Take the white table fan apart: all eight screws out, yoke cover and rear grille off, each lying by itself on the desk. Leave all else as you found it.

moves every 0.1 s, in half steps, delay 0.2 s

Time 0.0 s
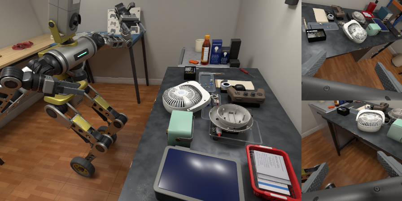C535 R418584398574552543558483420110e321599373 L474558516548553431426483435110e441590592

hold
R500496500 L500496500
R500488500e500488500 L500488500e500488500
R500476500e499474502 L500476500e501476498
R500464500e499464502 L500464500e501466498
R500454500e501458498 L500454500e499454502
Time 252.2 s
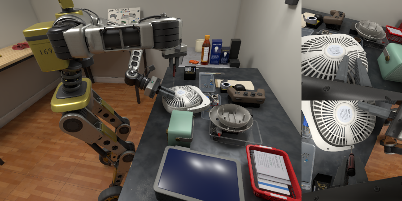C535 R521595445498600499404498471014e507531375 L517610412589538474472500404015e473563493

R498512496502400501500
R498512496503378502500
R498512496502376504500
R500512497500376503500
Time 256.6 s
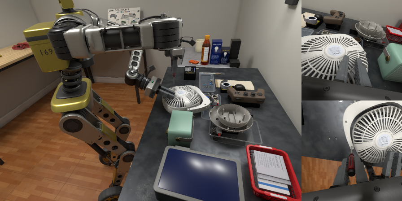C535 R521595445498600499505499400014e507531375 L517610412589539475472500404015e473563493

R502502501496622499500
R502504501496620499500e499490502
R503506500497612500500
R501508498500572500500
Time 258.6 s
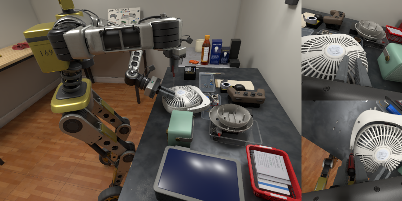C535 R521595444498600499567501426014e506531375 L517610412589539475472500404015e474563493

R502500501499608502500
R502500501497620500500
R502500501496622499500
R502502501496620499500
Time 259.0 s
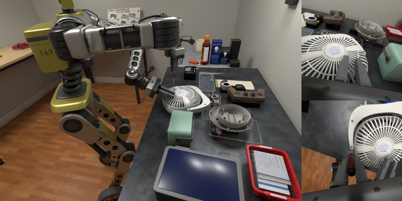C535 R521595445497600499527500404014e506531375 L517610412589538474472500404015e474563493

R502502501498620499500
R502502501498622499500
R503502500497622500500e500494503
R503504500497614500500
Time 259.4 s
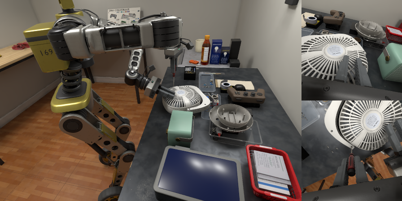C535 R521595445498600499442498418014e506530375 L517610412589538474472500404015e474563493

R500508500497572500500
R498512499
hold
R500512497
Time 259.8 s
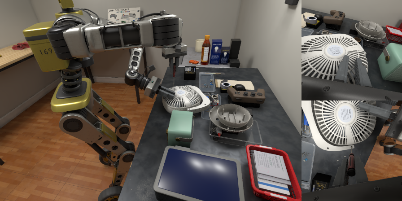C535 R521595445498600499404498471014e506529376 L517610412589538475472500404015e473563493

R500512497500500503500
hold
R500512497499492502500
R500512497500452503500
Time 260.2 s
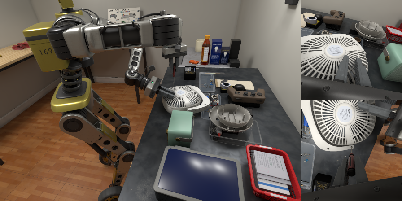C535 R521595445498600500404498471014e506529376 L517610412589538475472500404015e473563493

R498512496500410503500
R498512496502390501500
R498512496502386501500
R500512497500384503500
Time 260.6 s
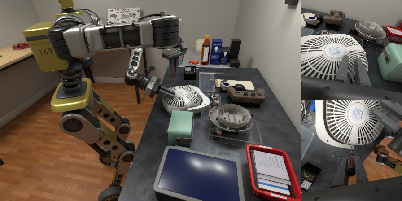C535 R520595445498600500425499434014e506530375 L517610412589538474472500404015e473563493

R500512497500384503500
R500512497500384503500
R501512496502384501500
R501512496502384501500
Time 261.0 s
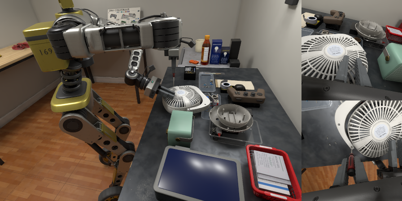C535 R520595445498600499498499400014e506531375 L517610412589538474472500404015e473563493

R501512496500384503500e500500500 Le500504503
R501512498500384503500
R501512498500384503500
R501512498502384501500
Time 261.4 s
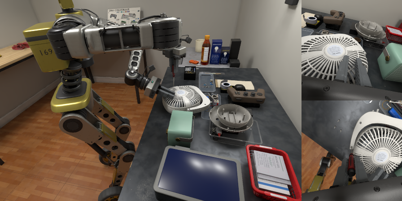C535 R520595444498600500573501431014e506531375 L517610412589538474472500404015e473563493

R501512498503384502500
R501512498502384504500
R501512498500384503500
R501512498502384501500
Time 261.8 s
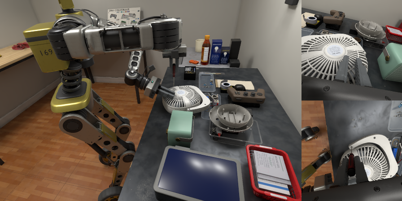C535 R521595444499600500600501508014e506531374 L517610412589538474472500404015e474563493

R501512498503384502500
R501512498502384504500
R500512500500384503500
R500512500502384501500e502500504
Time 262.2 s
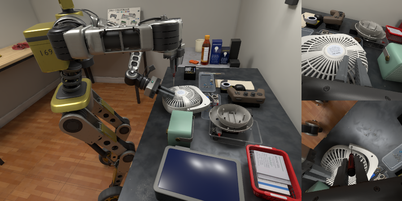C535 R521595444498600500561501579014e506532374 L517610412589538474472500404015e474563493

R500512500502384501500
R500512500502384501500
R500512500500392503500
R500512500500430503500
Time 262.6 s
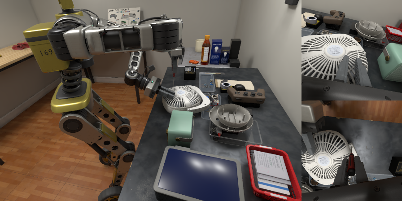C535 R521595445499600500482500598014e506532374 L517610412589538474472500404015e474563493

hold
hold
hold
L501494506502498507503
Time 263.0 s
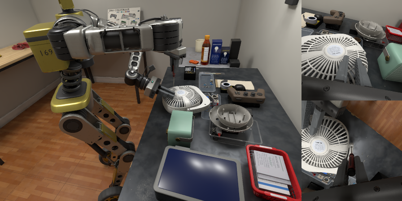C535 R521595445498600500445499583014e506532375 L517610412589538474472500404015e474563493

L495472506
L469462514499500504500
R498506496 L441474531
R500490497 L456490562500500503500
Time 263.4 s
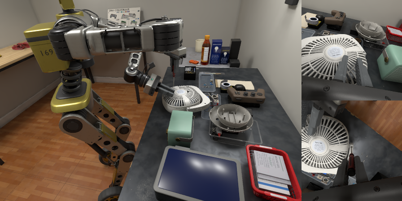C535 R521595445497600501445498583014e506533375 L516606413588541476473501404018e474561494

R500468500 L487500590501500506500
R503444502 L511502604502500507500
R502434504500502500500 L524504604504500508500
R502448507500520500500 L529506600504500508500
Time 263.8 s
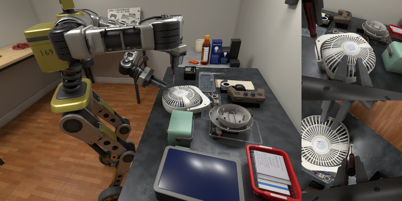C535 R521590445497600500444499583014e506531375 L509604428586544475472500404018e473558506

R500468513498544499500 L528506602501500508500
R500484523498568499500 L530506603501500508500
R499494527498588499500 L529510600502500507500e458456571
R498502529500598500500 L528530586502500507500e463480549
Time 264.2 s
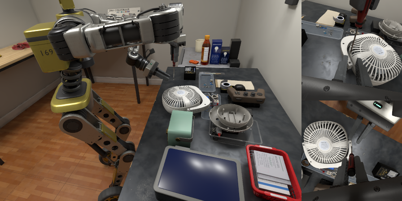C535 R522580447498600500464499593014e506526376 L515605449583549476472500404018e467550527

R499502532500604500500 L525552567e471504531
R499500532500606500500e497488530 L517572538500500503500e485532506
R499500532498606499500 L512582514
R500500530498606499500 L507580500
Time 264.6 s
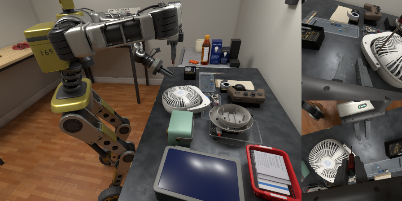C535 R521580453498600500536500593014e506524382 L521613466582553476472500404018e459546538

R499502532500606500500 L507568498
R499500532500604500500 L504540498
R500500530498602499500 L501514498
R499502527498594499500
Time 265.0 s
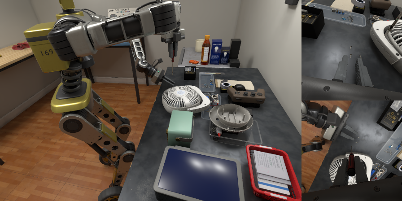C535 R521580460499600501591501541014e505522389 L523628467581553476472500404018e458556535

R497510523500580497500
R498534516501558498500
R500562510500536500500
R502580504500516500500
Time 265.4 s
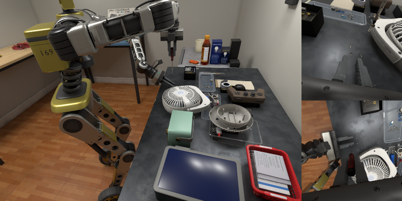C535 R521582466500600500597500478014e504522395 L523629467581553476472500404018e458557535

R500584500
R500574500500500500500
R500558500
R500532500
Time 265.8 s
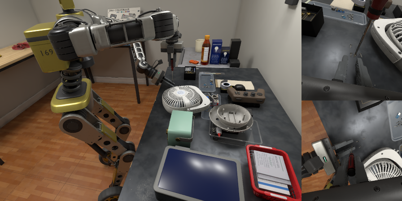C535 R521598466500600500594500467014e505530397 L523629467581553476472500404018e458557535

L500500500500500500482
hold
hold
hold
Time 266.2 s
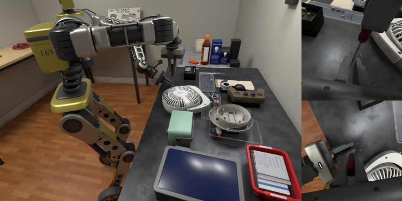C535 R521604467500600500594500467014e504534398 L523629467581553476472500404004e458557535

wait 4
R497500500
hold
hold
hold
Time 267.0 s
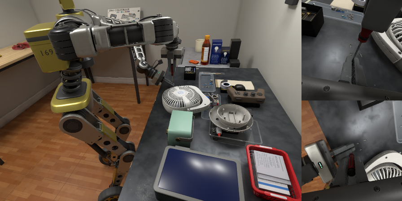C535 R521604467500600500594500467014e504534398 L523629467581553476472500404004e458557535

R500470500
R500436500
R501412498500502500500
R500410497500506500500 L500502500500500503500
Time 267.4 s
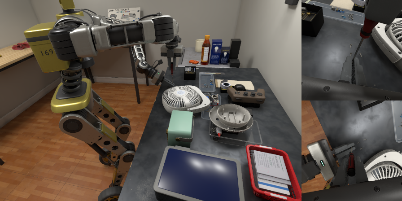C535 R521600467500600500594500467014e504533398 L523629467581553476472500404004e458557535

R503428492500522500500e497454490 L500502500505500516500
R509456484500542500500 L500504500510500530500
R515480476499566502500 L500506500511500541500
R517494470499584502500 L499506502514500548500e546424462
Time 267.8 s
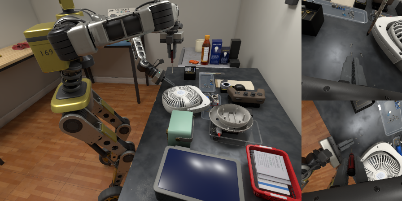C535 R521583465501600500590499456014e504523396 L523629467577560478472500404004e460555534

R523500467500594500500 L496506502514500548500e539438459
R521502466500598500500 L496506502512498544500e529458462
R521502466500600500500 L497504500509498532500
R520500467500600500500 L496504499503500520512e510492483
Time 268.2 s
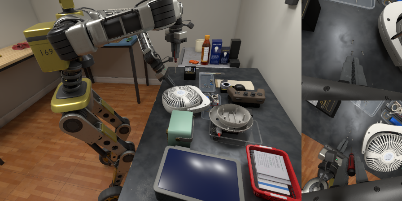C535 R525582459500600500547500412014e505520391 L523630467553584485472501404004e469540527

R521500466500600500500 L497502500501500508500
R521500466500600500500 L499502502500500503500
R521500466500600500500
R524500465500600500500 L500496497498500499500
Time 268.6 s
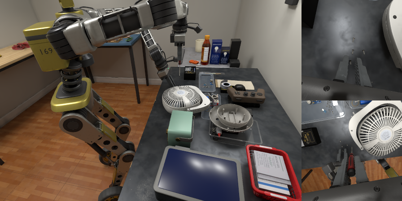C535 R529582451500600500475500403014e505518385 L523630467542590488472500404016e471536523

R524500465500600500500 L500470497496500489500
R521500466500598500500 L503442500494500475500
R517498470500588500500 L503428500490500460500
R515502476500574500500 L504426495486498449500
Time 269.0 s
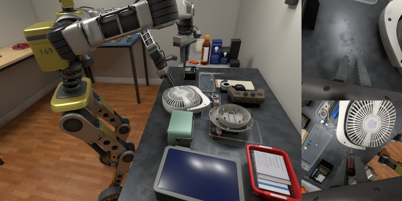C535 R534582444500600500416500446014e505516379 L522626467546587486472500404016e470535525

R512518484500550500500 L504426478484498445500
R506532489500528500500 L507432455484500448500
R502524494500512500500 L511454423489500462500
L512478398494500475500
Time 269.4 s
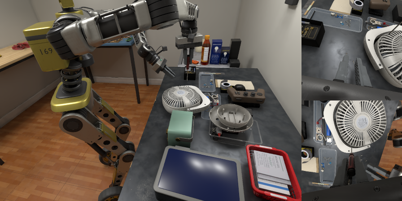C535 R537584439500600500401500490014e505516376 L523610464574564479473500404016e463540535

R500502500 L512492388495500484500
L512498388495500486500
L512498388497500488500
L511500393497500490500
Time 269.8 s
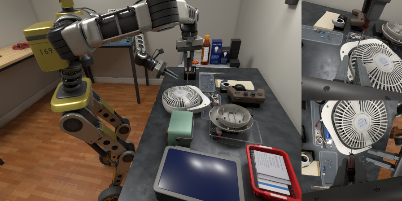C535 R537586439500600500400500493014e505517376 L525605442584549476473500404016e468551524

L507510418496500492500
L506524446498500493500
L501530476e503520470
Re499498504 L499528492
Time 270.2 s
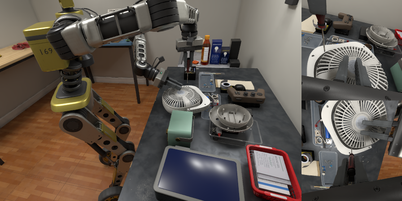C535 R537586439500600500400500493014e505517376 L527607422587542475473500404016e473558505

L499520502
hold
hold
hold
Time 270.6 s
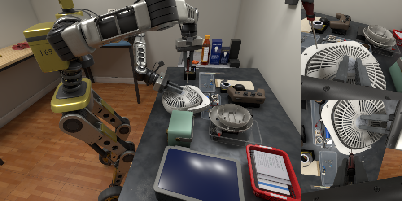C535 R537586439500600500400500493014e505517376 L528609420589539475473500404016e473561500

hold
hold
R503500500
R504500501
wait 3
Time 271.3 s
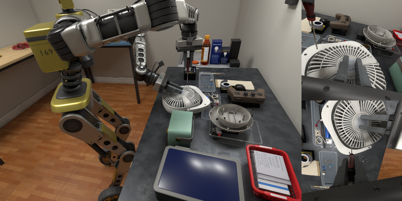C535 R537586439500600500400500493014e505517376 L528609420589538475473500404016e473561500

R500518500
R498532499
R500532497
R501522498
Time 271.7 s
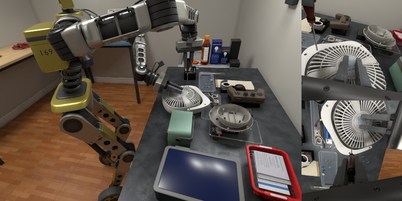C535 R537589439500600500400500493014e505518376 L528609420589538475473500404016e473561500

R503516500
R502514501
R502510501
R500508500
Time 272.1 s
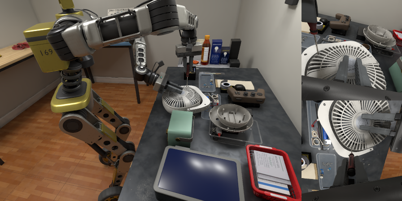C535 R537593439500600500400500493014e506520376 L528609420589538475473500404016e473561500

R501510498
R500512497
R500512497
hold
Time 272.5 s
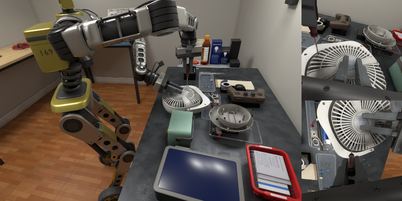C535 R537594439501600501400501493014e506521376 L528609420589538475473500404016e473561501

hold
R500512497498450503500
R498512499498400503500
R497512498499380502500
R498512496499378502500
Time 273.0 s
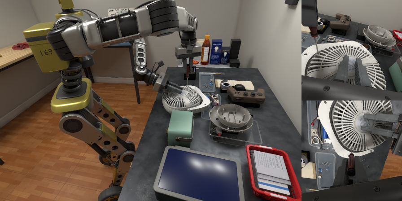C535 R537594439501600500402501479014e506521376 L528609420589538475473500404016e473561500

R498512496499378502500
R500512497499378502500
R501512496499378502500
R501512496499376502500e501508498
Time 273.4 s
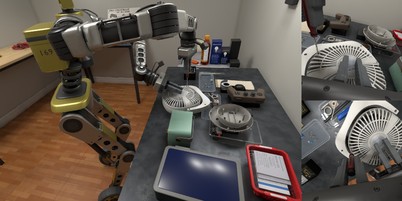C535 R537594439501600500454500411014e506524375 L528609420589538475473500404016e473561500

R501512496499376502500e502506501
R500512497499378502500
R501512498499378502500
R501512498499376502500
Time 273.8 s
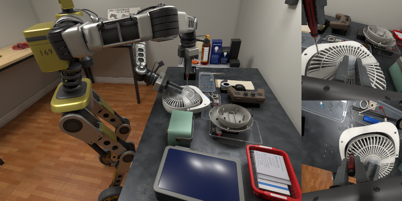C535 R537594438501600500541500409014e506525375 L528609420589538475473500404016e473561500

R501512498499376502500
R501512498499376502500
R501512498500378503500
R501512498500378503500
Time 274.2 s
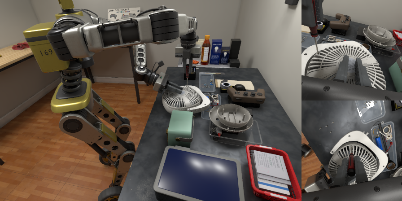C535 R537594438501600500597499475014e506526374 L527609420589538475473500404016e473561501

R501512498499376502500
R500512500499376502500e500504500
R500512500499378502500
R500512500498378503500
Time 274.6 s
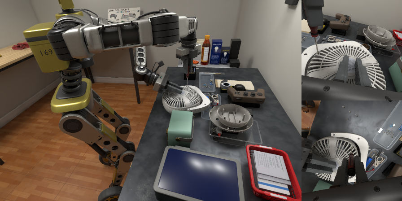C535 R537594438501600500587499550014e506528374 L528609420589538475473500404016e473561501

R500512500498376503500
R500512500498376503500
R500510500499378502500
R500508500499394502500
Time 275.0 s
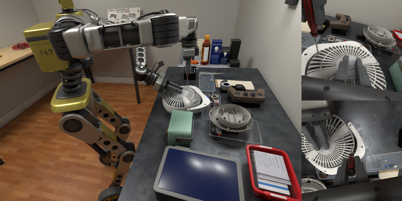C535 R537594439501600500504500600014e506529374 L528609420589538475473500404016e473561500

R500504500500476503500
R501500498500566503500e500494503
R501500498500610503500
R501500498500620503500
